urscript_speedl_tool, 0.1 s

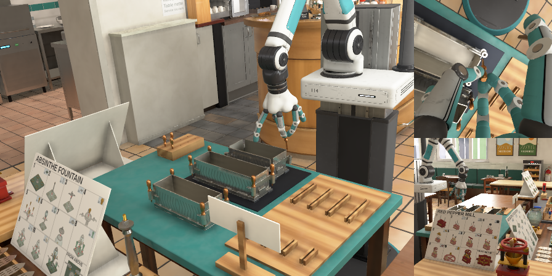R 203 506 1281, 13 98 14, 37 8 -93, 7, tips 0 -11 146, 89 -29 145, 7 10 147, -7 10 146, -89 -29 145. Base. Camera 1497, -3 37 93, 100 9 0

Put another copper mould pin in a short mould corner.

speedl(in_tool([0.011, 0.008, 0.028, 0.00, 0.00, 0.00]), a=5)
rq_move(255)
set_thumb([0.000, 0.000, 0.000])
set_index([0.000, 0.000, 0.000])
set_middle([0.000, 0.000, 0.000])
set_ring([0.000, 0.000, 0.000])
set_little([0.000, 0.000, 0.000])
set_base([0.000, 0.000, 0.00])
